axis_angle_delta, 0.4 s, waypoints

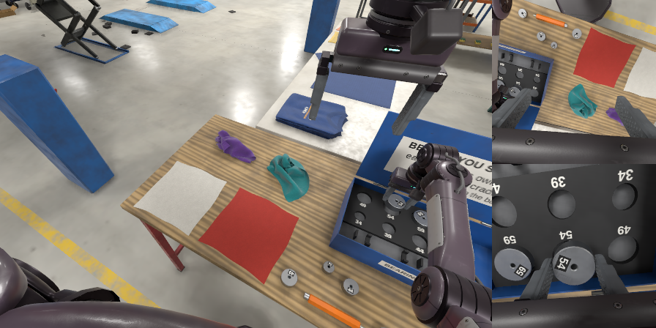R 648 -329 127, 1 -1 -100, 23 97 0, 53. L 441 -54 550, 0 0 -100, 0 100 0, 110. Base. Head 17 49. Camera 132 21 758, 63 20 -75, 30 -96 0

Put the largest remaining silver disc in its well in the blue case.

right position: 1.0 -1.3 -2.3; rotation: 0.23 0.42 0.88 1.7; gripper: 4.5
left position: 0.0 0.0 0.0; rotation: -0.95 -0.29 0.07 0.1
